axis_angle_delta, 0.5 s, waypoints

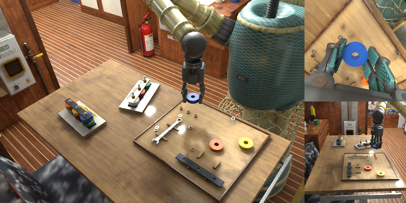R 535 6 971, 1 0 -100, -64 77 -1, 48. Camera 1128 587 1653, -43 -63 -64, -78 62 -9

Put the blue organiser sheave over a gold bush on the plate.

position: 1.5 -18.2 -0.1; rotation: -0.05 0.04 -1.00 3.5; gripper: 4.2
